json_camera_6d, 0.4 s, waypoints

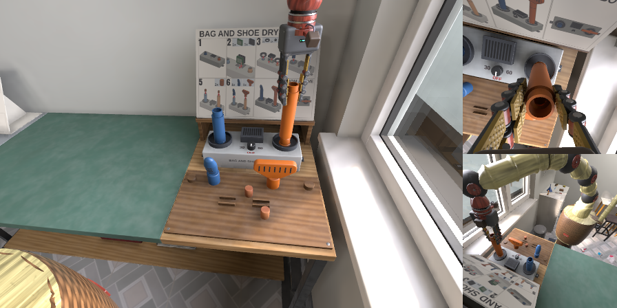R 174 -172 635, 5 76 65, 99 -13 7, 38. Base. Camera 517, -5 -75 -66
{"arm": {"position": [0.174, -0.172, 0.635], "rotation": [-0.140, -0.642, 0.754, 0.989, -0.130, 0.073], "gripper": 0.038}, "base": [0.000, 0.000, 0.000]}

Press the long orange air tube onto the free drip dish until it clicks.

{"arm": {"position": [0.175, -0.165, 0.640], "rotation": [-0.140, -0.642, 0.754, 0.989, -0.130, 0.073], "gripper": 0.028}, "base": [0.000, 0.000, 0.000]}
